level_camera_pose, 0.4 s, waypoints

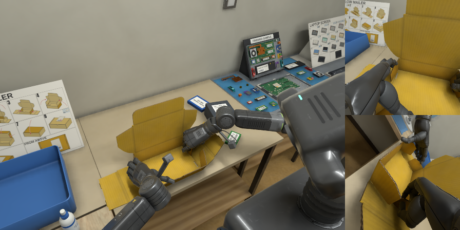R 87 755 664, -21 93 30, -87 -4 -48, 0, tips 17 36 106, 20 50 107, 6 45 62, -10 43 56, -22 41 51. L -51 727 531, 34 76 56, 84 2 -53, 96, tips 18 38 104, 21 -129 107, 3 -131 108, -12 -131 105, -31 -124 84. Base. Camera 1566, 2 65 76, 100 -2 0
R522689416479593530413496452000t500500500i500500500m500500500r500500500l500500500 L487682383534576556584502447096t500500500i500500500m500500500r500500500l500500500 B500500500

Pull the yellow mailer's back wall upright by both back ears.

R522689416479593530413496451000t503517492i505481480m500500501r500500499l501499500 L489684386521576562593504464096t490495504i497503502m502502501r500501500l500500499
